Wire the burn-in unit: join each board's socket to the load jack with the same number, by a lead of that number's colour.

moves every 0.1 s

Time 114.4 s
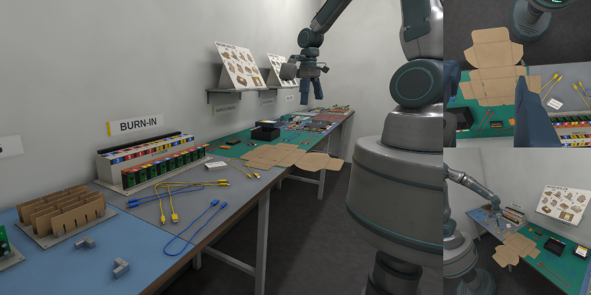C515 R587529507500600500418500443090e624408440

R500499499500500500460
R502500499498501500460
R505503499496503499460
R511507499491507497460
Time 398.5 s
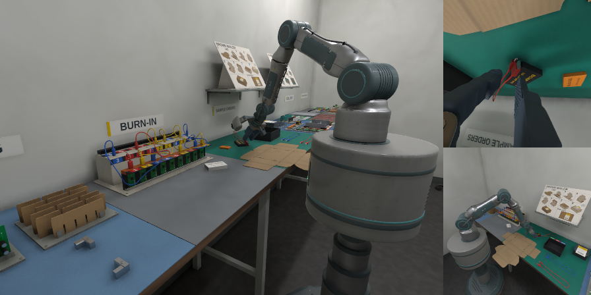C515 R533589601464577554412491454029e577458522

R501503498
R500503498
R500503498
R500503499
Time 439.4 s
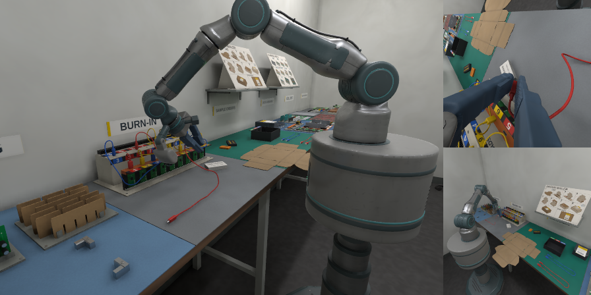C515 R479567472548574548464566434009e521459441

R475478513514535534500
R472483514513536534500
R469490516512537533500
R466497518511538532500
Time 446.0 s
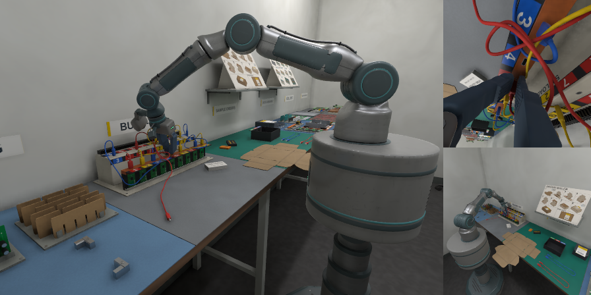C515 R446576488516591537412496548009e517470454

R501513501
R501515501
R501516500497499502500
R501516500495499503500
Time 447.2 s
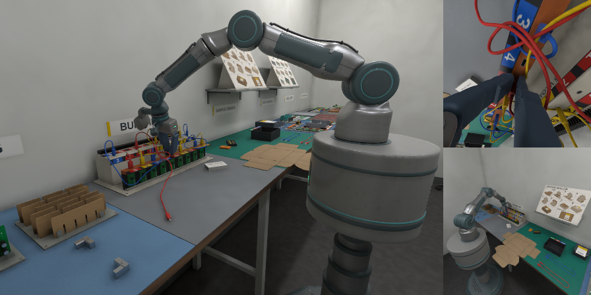C515 R446578488510596527413495548009e519467457

R500516498497499502500
R500517498497500502500
hold
R500517498
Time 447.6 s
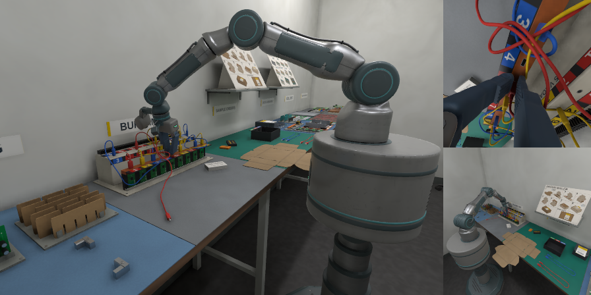C515 R446578488508597525413495549009e520467458

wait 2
R501509499
R501503499
R501502500
R501501499
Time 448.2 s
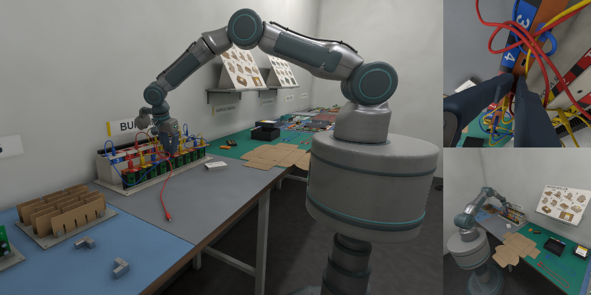C515 R446578488509597524413496549009e520466458

R501501499500499501500
hold
hold
R502498500500500500500
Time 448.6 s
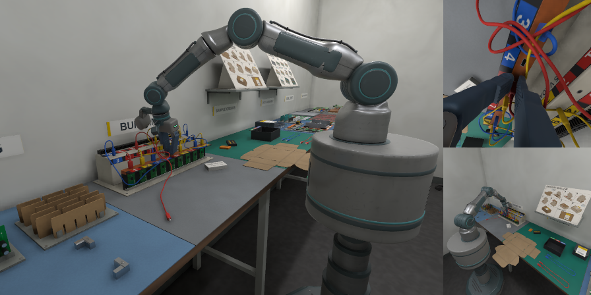C515 R446578488508597524413496548009e520465458

hold
hold
hold
R501498500500500500510
R501498500500500500506
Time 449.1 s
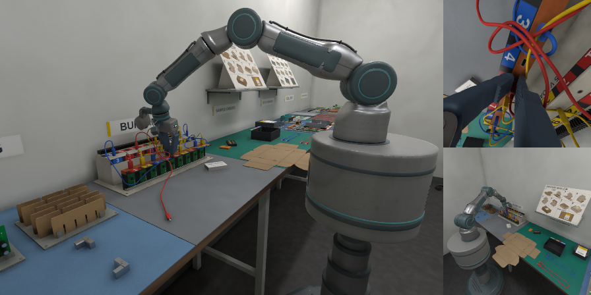C515 R446578488509597524413496549009e520465458

hold
hold
R502499501502499500500
R503498502505499498500
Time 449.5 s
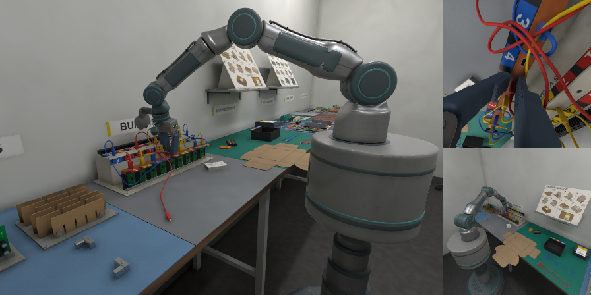C515 R446577488509596526412495548015e520465458

R503497503507500496500
R503495504509501495500
R503494504508501495500
hold
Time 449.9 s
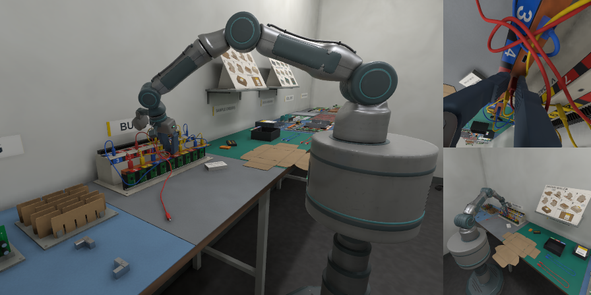C515 R446576489516592536413496548015e518468455

hold
hold
R501498500500500500485
hold
hold
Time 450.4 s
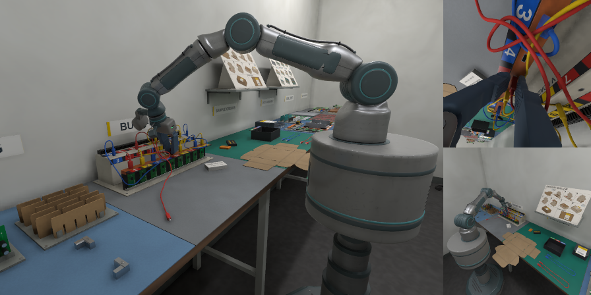C515 R446576489516592536413496549013e518469455

hold
hold
hold
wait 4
R501498500500499500500
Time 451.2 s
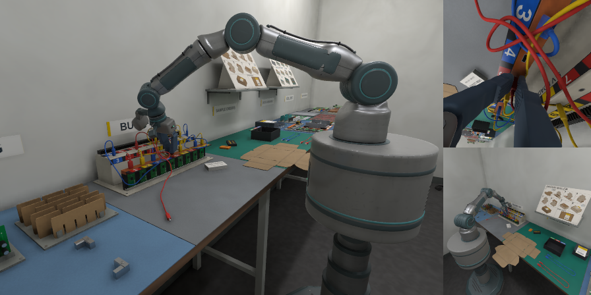C515 R447576489516592536413496549009e518469455

R502498500499498499500
R502499499499497498500
R502501500
R502504500
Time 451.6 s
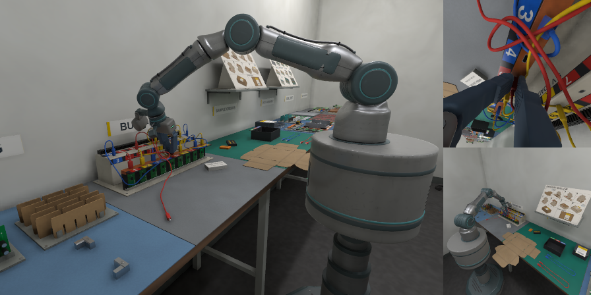C515 R447576489517592535412498548009e518470455

R502506500
R502509500
R502511500
R502513500498499500500
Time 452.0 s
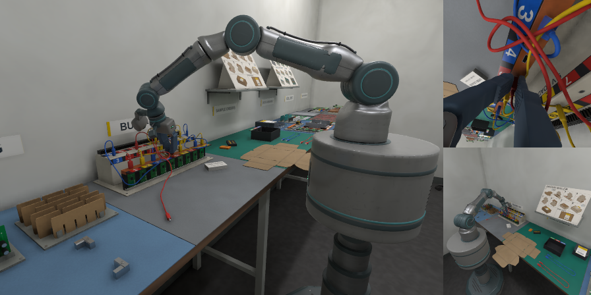C515 R447576489517592536412498548009e517471455

R501514499495499501500
R501514499493499503500
R501515498492499505500
R502514499492498504500
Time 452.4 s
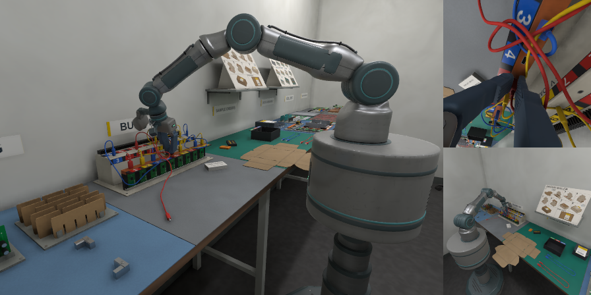C515 R446577488514595528412498548009e518470457

hold
R502513500498499501500
hold
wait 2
R502514500498499501500
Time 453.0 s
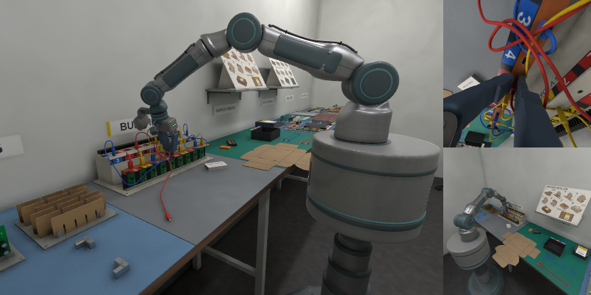C515 R446577488513596526412499548009e519469458

R502516500497499501500
R502516500497499502500
R503517501
R503517501498499501500
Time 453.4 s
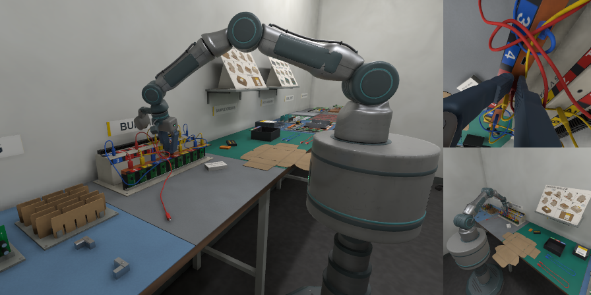C515 R446577488511597523412499548009e519468458

hold
hold
R502509500
R502503500
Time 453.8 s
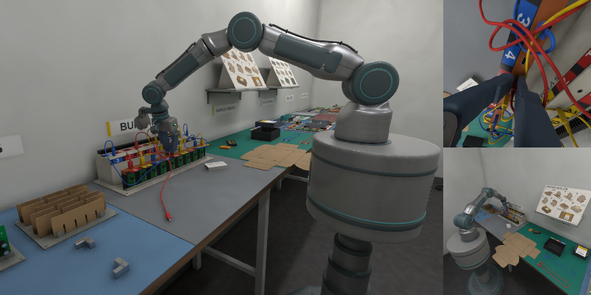C515 R446577488511597522412499548009e519468459

R502501500
hold
hold
R502498500500500500500
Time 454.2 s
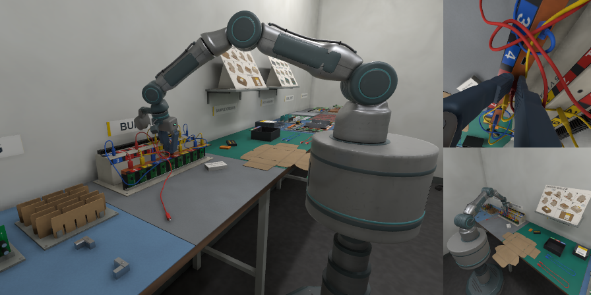C515 R446577488511597522412499548009e520467459

hold
hold
hold
R502498500500499500510
R502498500500499500505
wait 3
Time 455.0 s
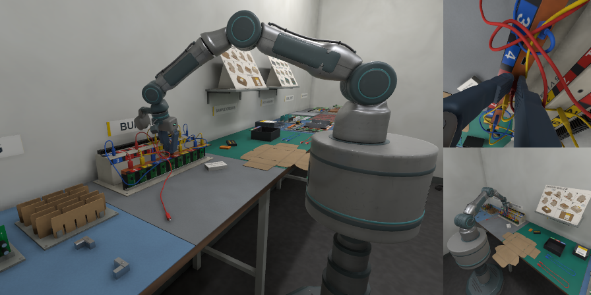C515 R446577488512597522413500549009e520467459

hold
hold
hold
R502498500500500501500
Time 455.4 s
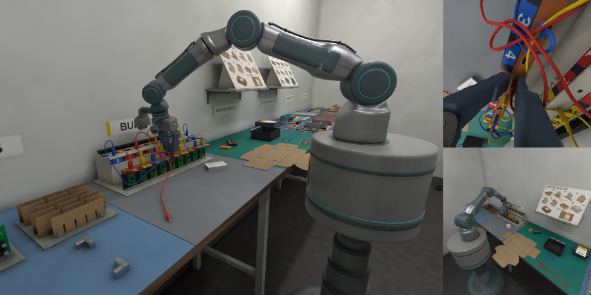C515 R446577488512597522412500548014e520466459

R503497501500500502500
R503496502500500503500
hold
R502498501
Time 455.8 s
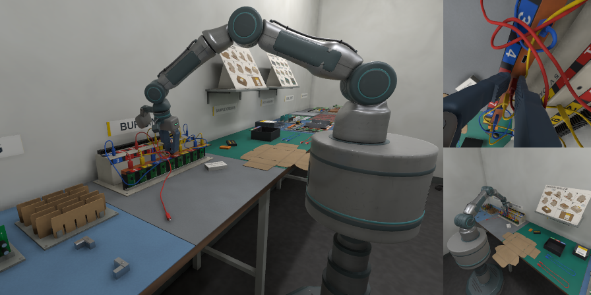C515 R446576489508597522412497548014e521464459

hold
R502498501500500500486
hold
hold
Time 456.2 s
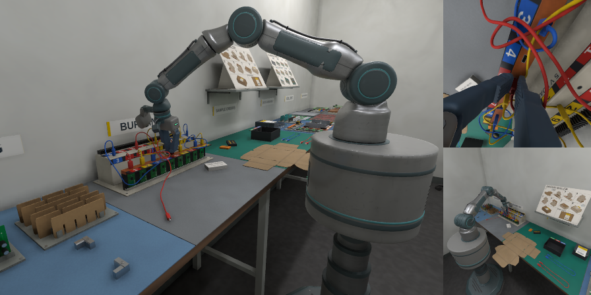C515 R446576489509597522412497548009e521464459

hold
hold
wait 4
R502498500500498499500
R502499501
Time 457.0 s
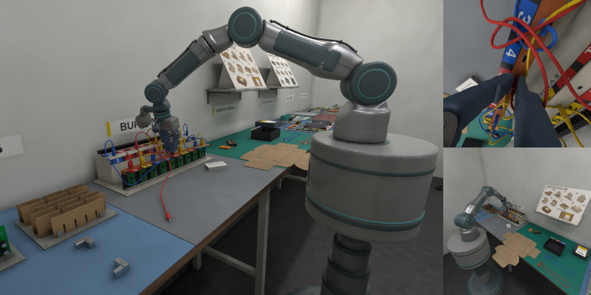C515 R446576489509597522412497548009e521464459

R502501501500498499500
R502503501
R502505501
R502507501
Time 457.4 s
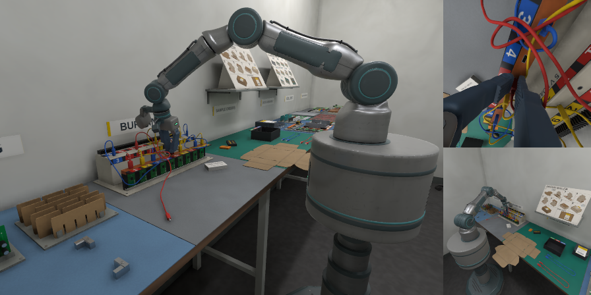C515 R446576489509597522412498548009e521465459

R502509501
R502511501
R502513501
R502514500499498500500
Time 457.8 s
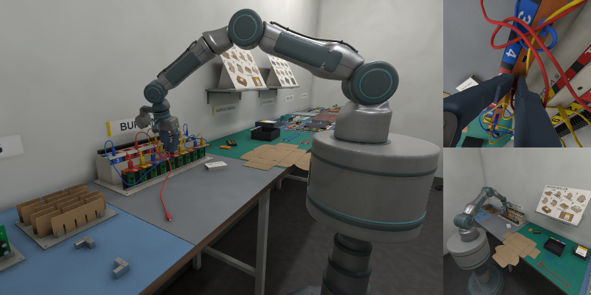C515 R446576489510597522412498548009e520466459

R502515500496498502500
R501515499493498503500
R501516499491499504500
R501516499493499504500
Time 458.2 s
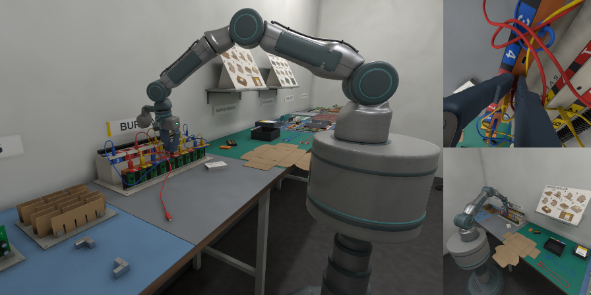C515 R446577488506599514412498548009e521465461

hold
R502514500498498501500
R502514500
hold
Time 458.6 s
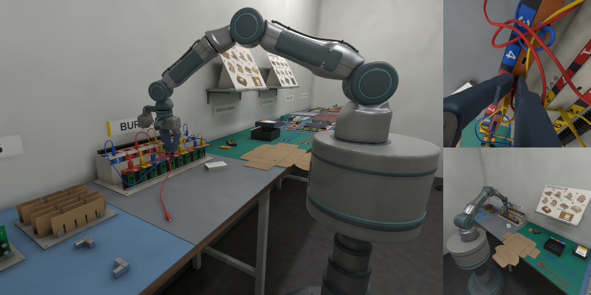C515 R446577488504599512412498548009e522464462

R502512500
R502507500
R502504500499499500511
R502503500
R502503500500499501500
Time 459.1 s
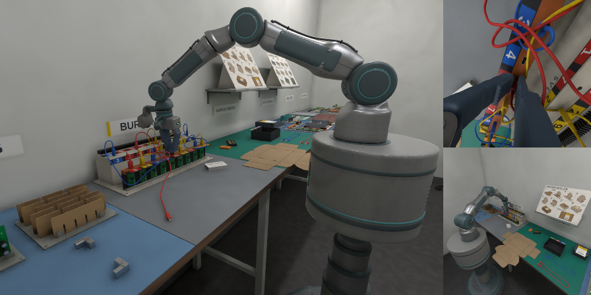C515 R446577488505599511412499548013e522464462

hold
R502498500
R502495500
R502494500
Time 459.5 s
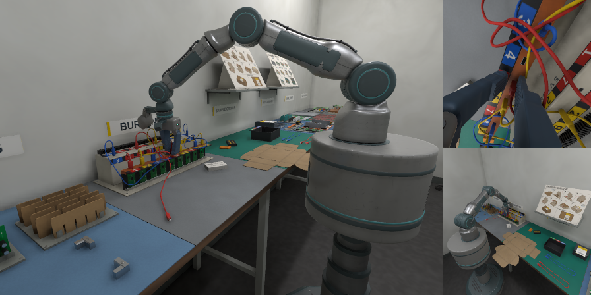C515 R446578488504599511412498547020e522463462

hold
hold
R501495499
R500494498
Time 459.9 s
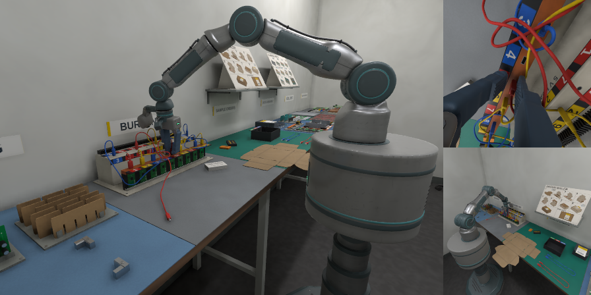C515 R446577488504599511412498547020e523463462

R499490496
R498485493500499500500
R499479486498498499500
R501476477496497498500
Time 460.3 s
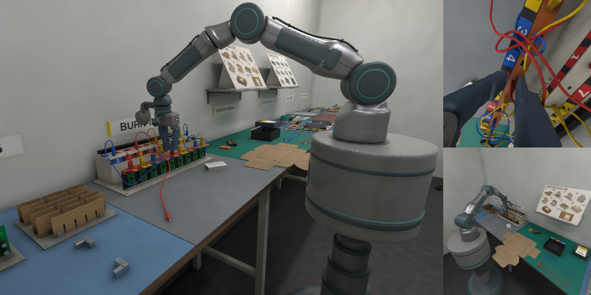C515 R445572485504599511411499546020e523460460

R506474466493494497500
R512475455489490496503
R518478446485487496500
R522481440482484496504
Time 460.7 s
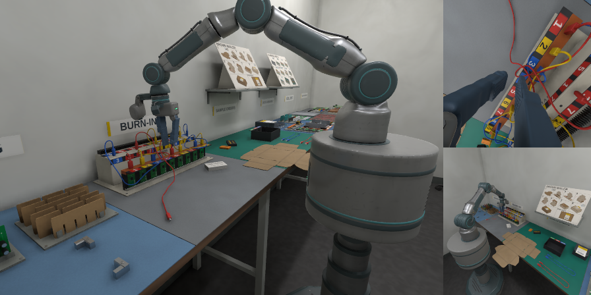C515 R449562467508600497406509533021e527453455

R523485436479482496500
R521489435476482497500
R516498433471481499500
R512505433467480501500
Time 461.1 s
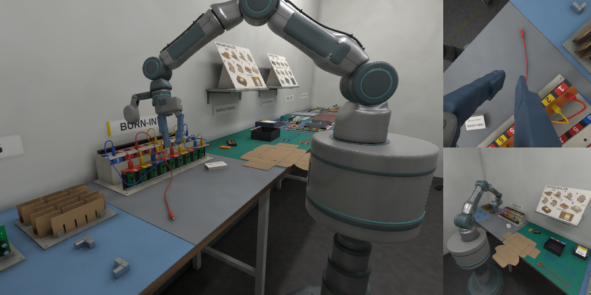C515 R457558439517593468402518502024e528450451

R507514433464481503500
R504519434462483506500
R502524440463486508500
R502526450468490509500
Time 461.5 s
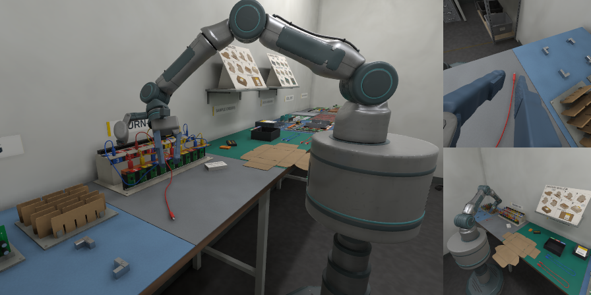C515 R459565412524569432405504470024e520464450

R502529463476494507500
R503532475484497504500
R503535485491499501500
R503535492496500499500
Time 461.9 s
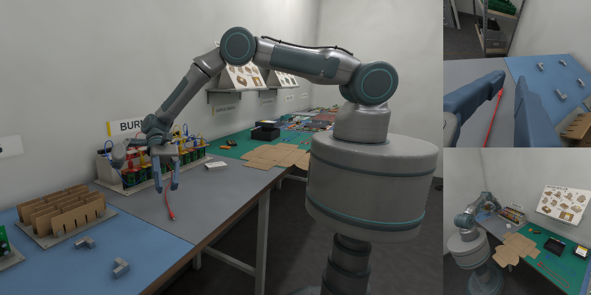C515 R459579400525551418407490465024e513482449

R504530495499500498500
R503524497
R502516498500500500500
R502509499500500500500
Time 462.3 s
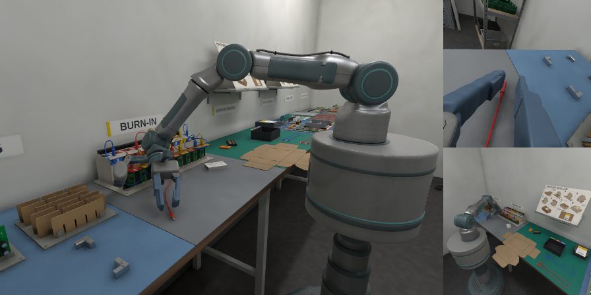C515 R460590399527550418407491464024e511492448

R502503500
hold
R501499501500500500500
R501498500
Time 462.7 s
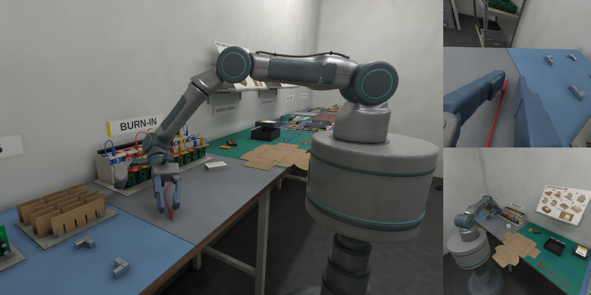C515 R460591399527550418407491464024e511493448

R503498500
R509499498500502500500
R515499497500504500500
R513499498
